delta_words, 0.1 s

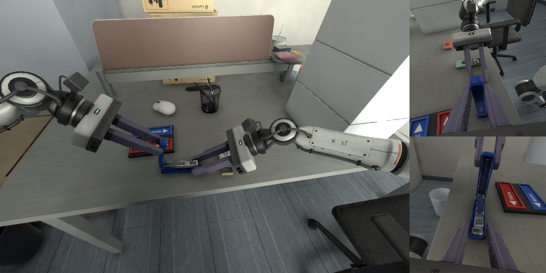R -24 417 284, -87 50 -5, -5 0 100, 33. L -122 320 279, 78 62 4, 5 0 -100, 27. Base. Head -3 46. Camera 434, 0 72 70, 100 0 0

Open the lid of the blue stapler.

R right 0 tipaway 0 close 11 L left 30 down 7 near 1 tipright 4 close 3 B500500500
